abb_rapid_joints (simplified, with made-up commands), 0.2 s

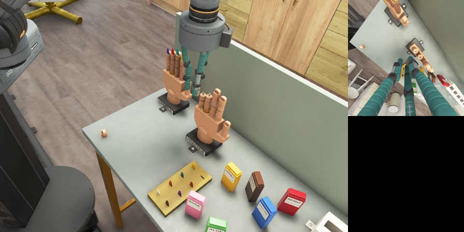R joints 22 -34 41 75 -21 75 33, 635 36 231, 0 1 -100, 67 74 0, 19. Torso joints 831. Base. Camera 625 -529 682, -5 70 -71, 99 11 4
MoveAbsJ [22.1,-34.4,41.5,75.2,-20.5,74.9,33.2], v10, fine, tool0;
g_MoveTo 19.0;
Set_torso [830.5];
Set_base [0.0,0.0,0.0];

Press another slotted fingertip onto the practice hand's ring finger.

MoveAbsJ [18.2,-30.0,43.3,69.3,-22.5,79.5,44.7], v150, fine, tool0;
g_MoveTo 8.4;
